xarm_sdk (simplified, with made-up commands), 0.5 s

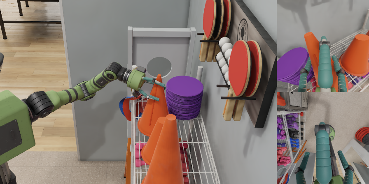R 507 -213 63, 0 0 -100, 0 -100 0, 102. L 422 599 216, 92 35 -18, 39 -89 24, 68. Camera 1144 -315 1031, -56 60 -58, 72 69 2
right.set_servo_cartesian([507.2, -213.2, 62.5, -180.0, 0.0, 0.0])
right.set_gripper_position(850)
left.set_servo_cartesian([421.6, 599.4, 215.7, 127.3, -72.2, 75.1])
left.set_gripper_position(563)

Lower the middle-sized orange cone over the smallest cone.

right.set_servo_cartesian([507.2, -213.3, 62.7, -180.0, 0.0, 0.0])
left.set_servo_cartesian([429.2, 591.7, 329.5, 127.0, -72.3, 75.3])
left.set_gripper_position(516)
